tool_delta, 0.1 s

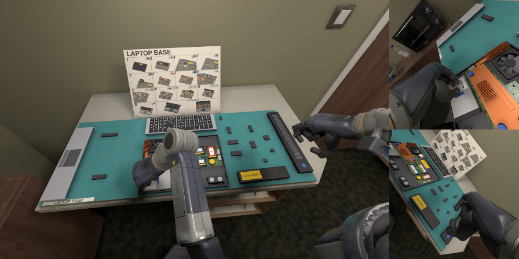R 313 389 270, 0 100 0, -50 0 86, 13, tips 17 27 106, 17 66 108, 6 43 74, -10 40 66, -22 39 60. L -149 536 243, 0 100 0, 99 0 11, 6, tips 15 -37 124, 24 -57 125, 6 -57 125, -10 -40 66, -22 -39 60. Base. Camera 1429, 0 76 65, 100 0 0

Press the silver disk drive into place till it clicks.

R500500500500500500501t500500500i500500500m500500500r500500500l500500500 L500500505500500500503t500503501i500500501m500500500r500501500l500500500 B500500500
